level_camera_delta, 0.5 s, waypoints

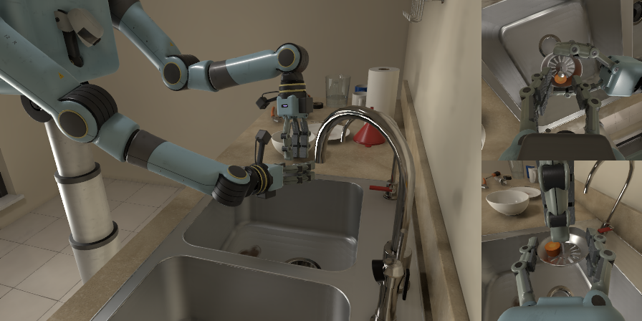R 118 379 809, 68 19 71, 73 -14 -67, 72. L 112 345 811, 0 97 -25, -67 -19 -72, 34. Camera 675, -2 40 92, 100 6 0

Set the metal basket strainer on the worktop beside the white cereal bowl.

R500500500500500500480 L499520496500500500500
